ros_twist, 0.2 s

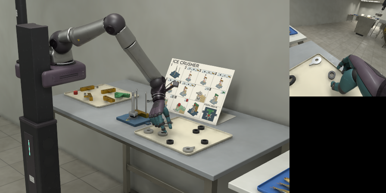R 243 -562 68, 14 -43 -89, -95 -32 1, 28, tips 15 17 124, 15 76 125, 6 43 75, -10 40 67, -22 39 59. Base. Camera -1142 -1862 813, 66 69 -30, 72 -69 0

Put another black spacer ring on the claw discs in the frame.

twist: {linear: {x: -0.016, y: -0.059, z: -0.030}, angular: {x: -0.01, y: -0.02, z: 0.06}}
gripper: {position: 0.028}
thumb: {thumb_x: 0.000, thumb_y: 0.000, thumb_z: 0.000}
index: {index_x: 0.000, index_y: 0.000, index_z: 0.000}
middle: {middle_x: 0.000, middle_y: 0.000, middle_z: 0.000}
ring: {ring_x: 0.000, ring_y: 0.000, ring_z: 0.000}
little: {little_x: 0.000, little_y: 0.000, little_z: 0.000}
cmd_vel: {linear: {x: 0.000, y: 0.000}, angular: {z: 0.00}}
